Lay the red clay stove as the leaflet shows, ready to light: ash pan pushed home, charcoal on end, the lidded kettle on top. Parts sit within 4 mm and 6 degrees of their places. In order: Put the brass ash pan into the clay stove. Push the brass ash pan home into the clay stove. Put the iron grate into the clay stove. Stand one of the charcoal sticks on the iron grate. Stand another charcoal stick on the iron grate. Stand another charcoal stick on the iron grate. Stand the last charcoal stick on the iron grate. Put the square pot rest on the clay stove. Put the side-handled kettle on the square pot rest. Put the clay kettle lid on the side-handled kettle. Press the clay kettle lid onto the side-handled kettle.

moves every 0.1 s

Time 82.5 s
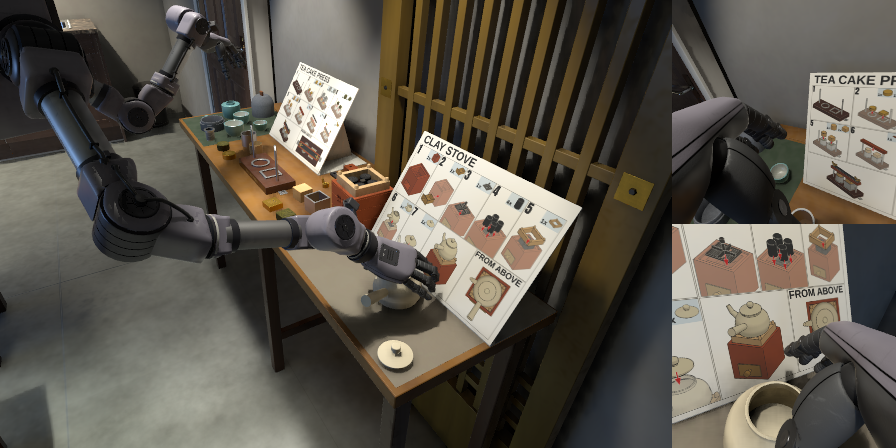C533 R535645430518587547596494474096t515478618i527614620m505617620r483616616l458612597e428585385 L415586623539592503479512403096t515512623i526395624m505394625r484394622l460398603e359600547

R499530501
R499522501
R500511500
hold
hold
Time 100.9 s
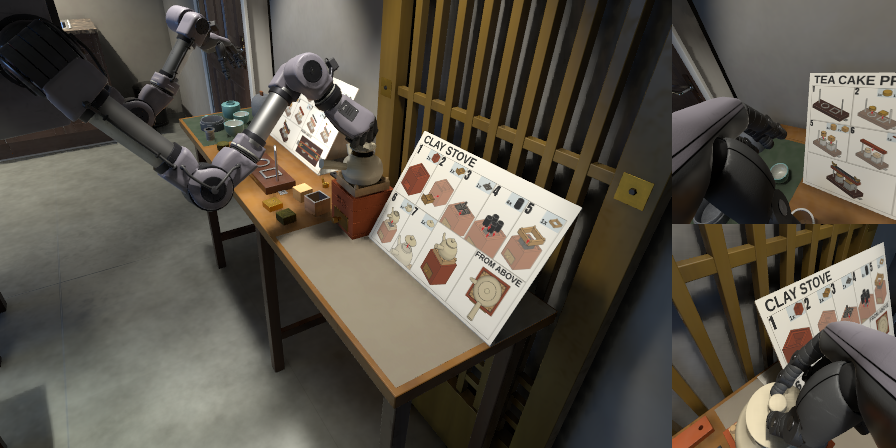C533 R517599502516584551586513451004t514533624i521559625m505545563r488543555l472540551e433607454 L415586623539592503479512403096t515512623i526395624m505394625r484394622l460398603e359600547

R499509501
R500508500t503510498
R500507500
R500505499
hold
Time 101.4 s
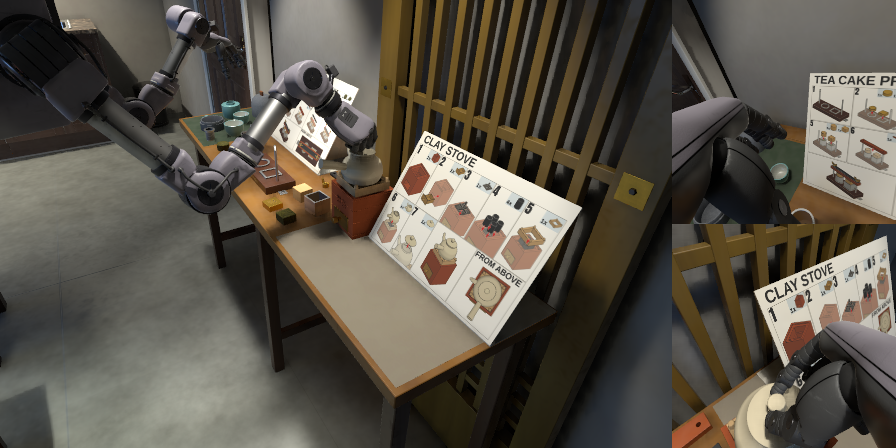C533 R517602502516584551586513452004t515533624i521559625m505545563r488543555l472540551e431608454 L415586623539592503479512403096t515512623i526395624m505394625r484394622l460398603e359600547

hold
hold
R499499500t502508498i499492497
R498496499t501503499i500497499
R497490497500501499500t500499500i500501500
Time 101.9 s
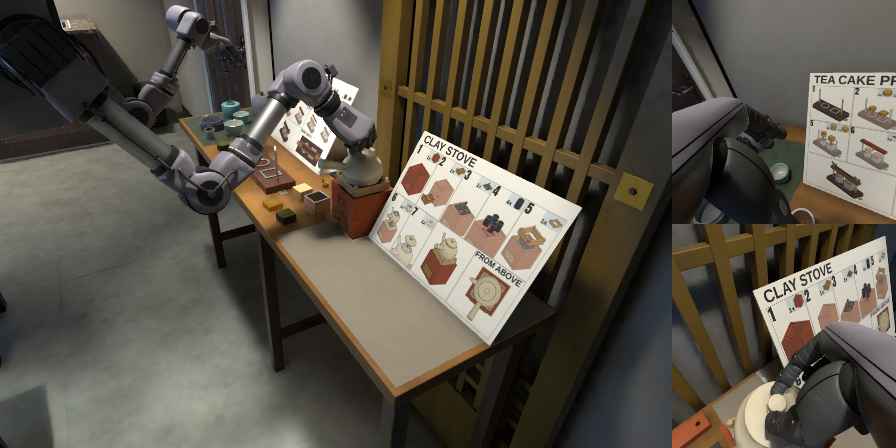C533 R516602501516584551586513451005t515532624i522560625m505545563r488543555l472540551e431608453 L415586623539592503479512403096t515512623i526395624m505394625r484394622l460398603e359600547

R496483494500503498500
R492479487502508496500t500499500
R487479480503513494500i500501500
R484480476503515493500t500497500i500503500
R484480477503515493500t501494500i501507500m500499505r500498504l500498504
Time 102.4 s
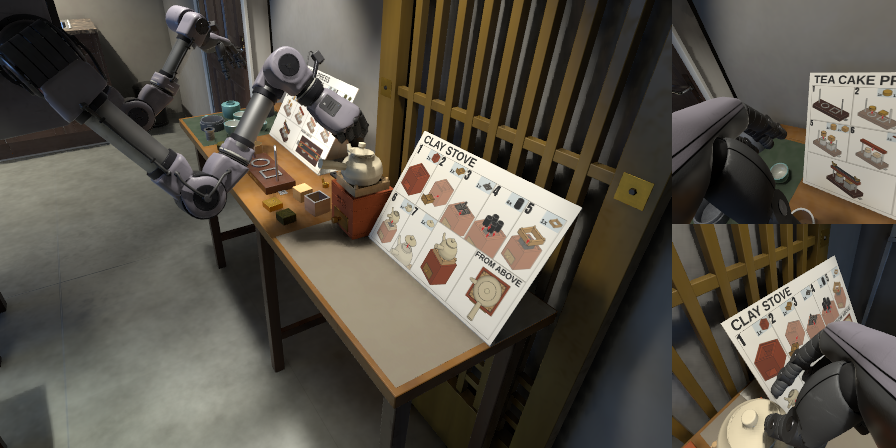C533 R511591492534580550577508436009t515529624i522563625m505545563r488543556l472540551e430610451 L415586623539592503479512403096t515512623i526395624m505394625r484394622l460398603e359600547

R485481477502515493500t501491500i501510500m500498507r500497506l500499504
R485481477502515493500t500490500i501511500m500499507r500497507l500499505
R485481477501515493500t500489500i501511500m500500506r500499506l500499504
R485481478501514493500t500489500i501511500r500500504l500499504
R488485483501511494500t500489500i501511500
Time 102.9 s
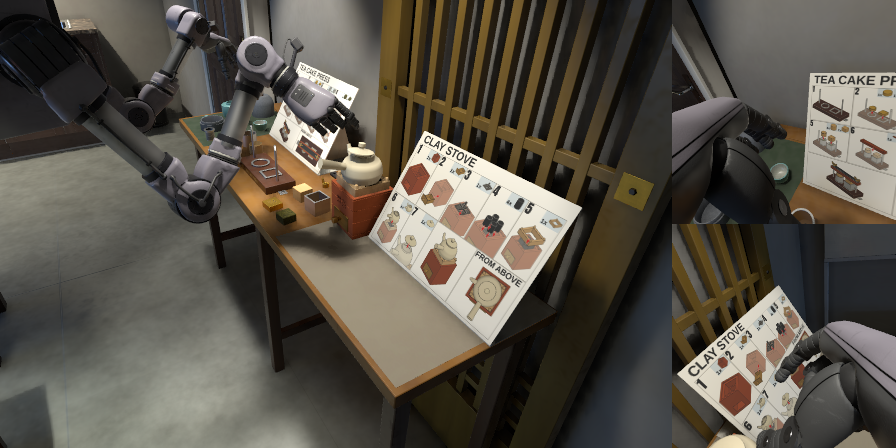C533 R504580480556572541558501419033t515513625i524580625m505543573r489540565l473538559e426612451 L415586623539592503479512403096t515512623i526395624m505394625r484394622l460398603e359600547

R493491489500508496500t500489500i501510500m500500501r500500501l500499501
R497495494t500493500m500500501
hold
hold
hold
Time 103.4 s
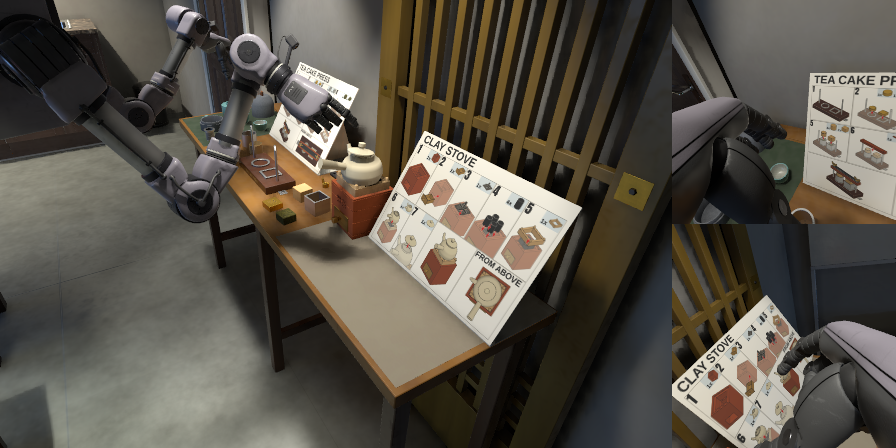C533 R503578478559571538554500416046t515504624i524588625m505543574r489540566l473537559e425612452 L415586623539592503479512403096t515512623i526395624m505394625r484394622l460398603e359600547

R503505507500500502500t500501500i500497500
R507510515500500506500t500505500i499494500
R513517526499499510500t500508500i499491500
R518522533498499513500t500510500i499490500
R518524535499499513500t500509500i499490500
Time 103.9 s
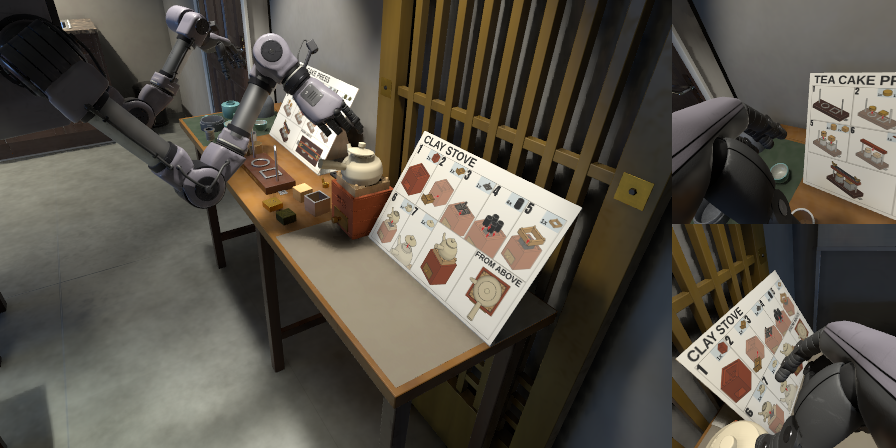C533 R508587489547580537554507416031t515514625i523577625m505543574r489540566l473537559e426609463 L415586623539592503479512403096t515512623i526395624m505394625r484394622l460398603e359600547

R516522531499499511500t500509500i500495500
R512516522499499508500t500507500i500495500
R508510514500499506500t500498500
R504505506t500502499i499492499m500500499r500501499l500500499
Rt500502500i500499500m500501500r500500501l500500501
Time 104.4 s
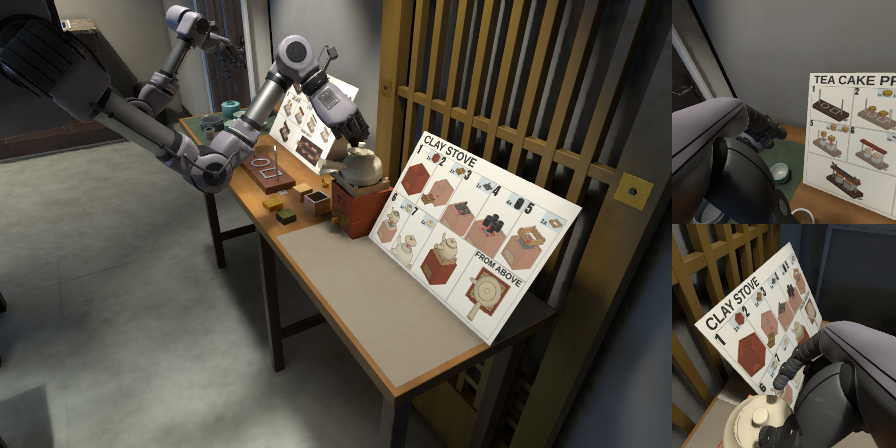C533 R513593498537585537554512417021t515520624i522568625m505543574r489540565l473537559e429604471 L415586623539592503479512403096t515512623i526395624m505394625r484394622l460398603e359600547

Rt500502500i500499500m500500501r500500501l500500501
Rt501506499i500496499m500500499r500500499l500500499
R501501501t500502500i500501500m500499500r500501500l500501500
R504505504499500500500t500503500i500499500r500500499
R506510506t499499501i500503501m500500501r500500501l500500501
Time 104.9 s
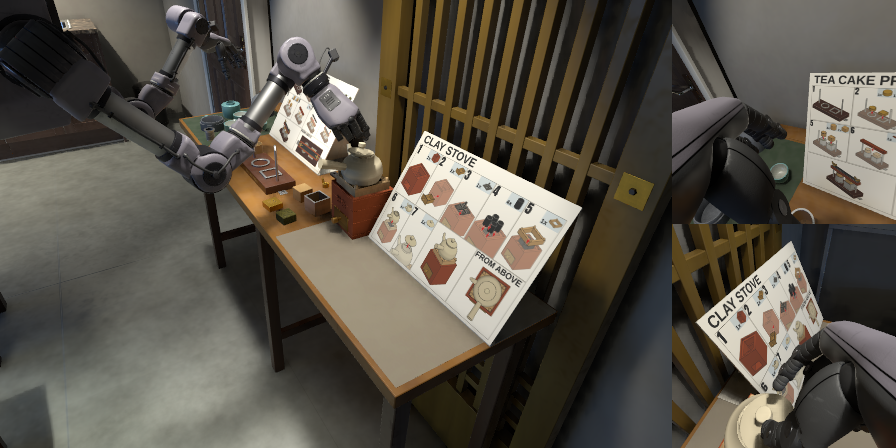C533 R514595499537585536555512417016t515524624i522567625m505543574r489540565l473538560e428604471 L415586623539592503479512403096t515512623i526395624m505394625r484394622l460398603e359600547

R507514507
R506516506499500499500t500499500
R503514503i500501500
R501511501
hold
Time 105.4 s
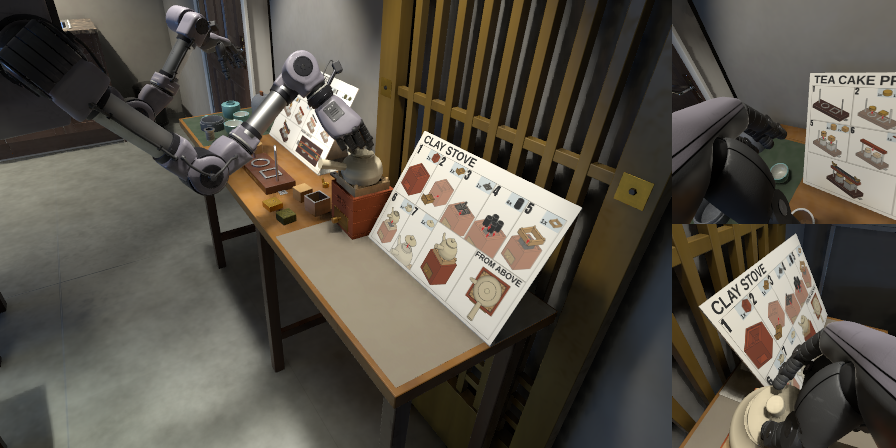C533 R516602501538586536555510417018t515523624i522569626m505543575r489540566l473538560e427606471 L415586623539592503479512403096t515512623i526395624m505394625r484394622l460398603e359600547

hold
R500500500
Rt500504500i500497500
Rt500505500i500495500
Rt500505500
Rt500504500i500495500
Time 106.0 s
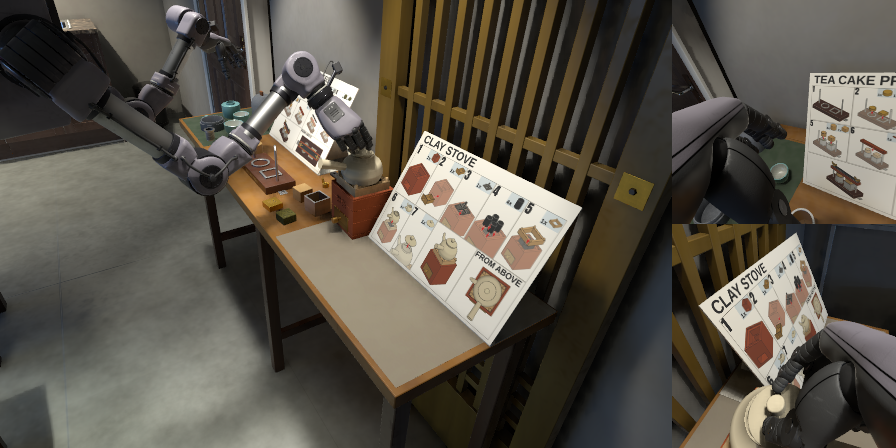C533 R516602501538585536555510417011t515528624i522565626m505543575r489540566l473538560e426606471 L415586623539592503479512403096t515512623i526395624m505394625r484394622l460398603e359600547

Rt500504500i500495500
Rt500504500i500495500
Rt500504500i500495500
Rt500499500i500495500
Rt500504499i500496499m500500499l500500499
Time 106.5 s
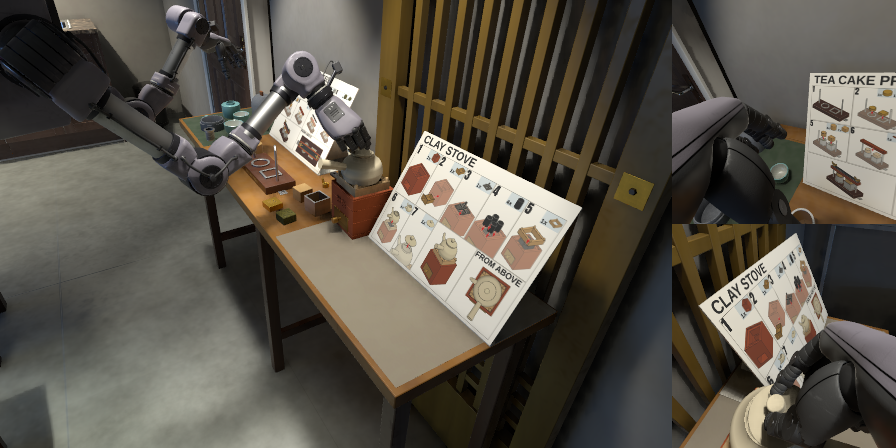C533 R516602501538585536555510417006t515531625i522560626m505543575r489540566l473538560e426606471 L415586623539592503479512403096t515512623i526395624m505394625r484394622l460398603e359600547

Rt501509498i500493497m500500497r500500498l500500498
Rt501513496i499490495r500500497l500500497
Rm500500497r500500497
Rt501512496i499489496m500500497r500500497l500500498
Rt502511497i499488496m500500497r500500497l500500498
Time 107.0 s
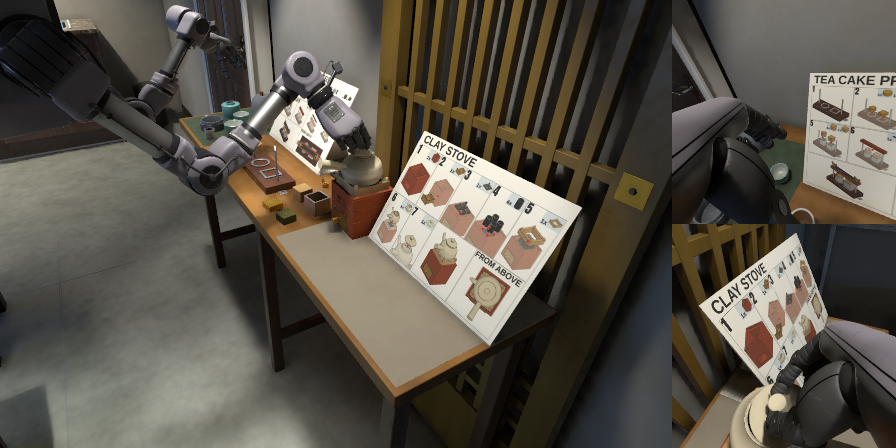C533 R516602501538585536555510417003t514533624i522559625m505543570r489540562l473538556e426606471 L415586623539592503479512403096t515512623i526395624m505394625r484394622l460398603e359600547

Rm500500497r500500497l500500498
hold
Rm500500497r500501497l500501498
R501499501501500501500
R502498502502500501500m500500497r500501498l500501498
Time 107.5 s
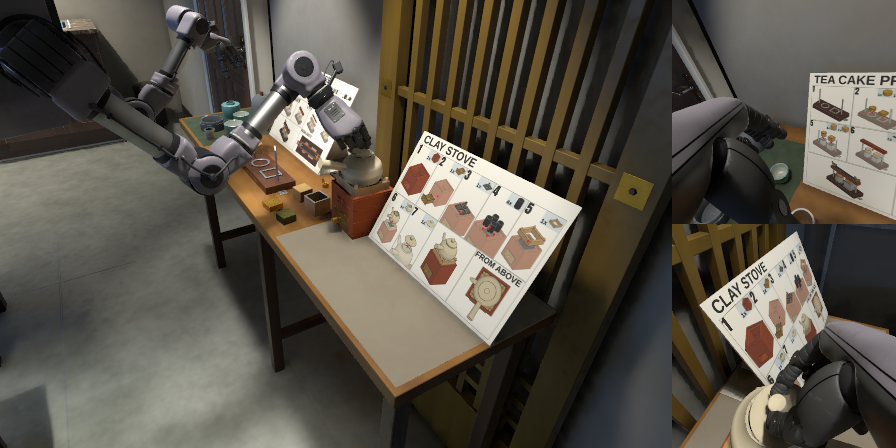C533 R516602501537585536555512417003t514533624i521559625m505543565r488541558l473538553e427606471 L415586623539592503479512403096t515512623i526395624m505394625r484394622l460398603e359600547

R503498503504500501500
R504499503505501502500t503512497m500501498r500501498l500501498
R504500503505501500500
R502501501505500496500
R498504499504500494500
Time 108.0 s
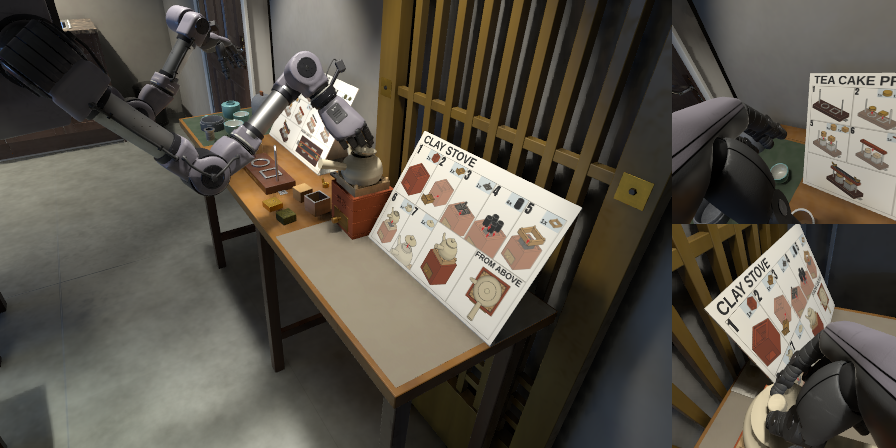C533 R517601503539581543554518418004t514533624i521559625m505544563r488542556l472540551e428606470 L415586623539592503479512403096t515512623i526395624m505394625r484394622l460398603e359600547

R497504499504500493500
R498504500504500493500
R499504499503500494500
R499502500502500496500
R500501500
